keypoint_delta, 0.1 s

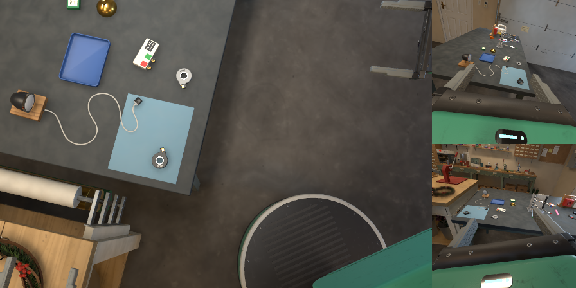R 315 759 338, -98 12 16, 12 -28 95, 110. L -325 818 -92, 17 13 98, 99 -2 -17, 110. Camera 1933, 0 98 17, 100 0 0

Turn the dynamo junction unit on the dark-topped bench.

R499501501501500500501500499 L507505534502511495503509500
